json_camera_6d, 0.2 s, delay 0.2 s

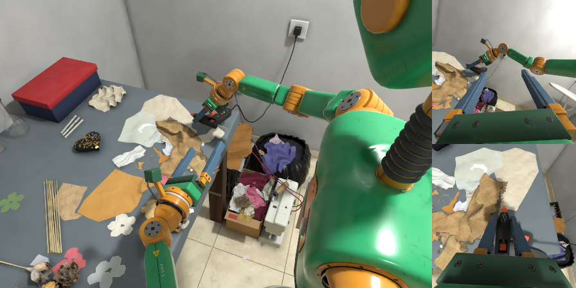R -60 -95 990, -49 39 78, 51 -60 62, 29. L -26 15 660, 37 -67 64, 77 -17 -62, 80. Camera 728, -1 -68 -74
{"right": {"position": [-0.060, -0.095, 0.990], "rotation": [-0.705, -0.702, -0.096, 0.511, -0.598, 0.618], "gripper": 0.029}, "left": {"position": [-0.026, 0.015, 0.660], "rotation": [-0.524, -0.720, -0.454, 0.769, -0.172, -0.616], "gripper": 0.080}}

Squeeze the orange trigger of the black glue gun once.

{"right": {"position": [-0.059, -0.073, 1.027], "rotation": [-0.703, -0.703, -0.104, 0.517, -0.606, 0.605], "gripper": 0.020}, "left": {"position": [-0.026, 0.015, 0.660], "rotation": [-0.524, -0.720, -0.454, 0.769, -0.171, -0.617], "gripper": 0.080}}
